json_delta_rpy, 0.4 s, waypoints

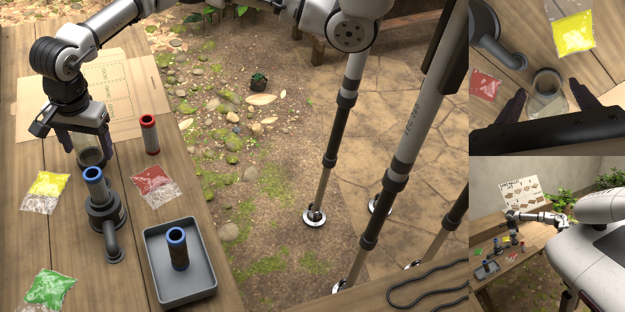R 820 82 844, 0 0 -100, 91 -42 0, 78. Camera 660 751 1517, -14 -65 -75, -98 21 0

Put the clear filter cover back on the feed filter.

{"arm": {"position": {"x": 0.1, "y": 0.0, "z": 0.7}, "grip": 0.35}}
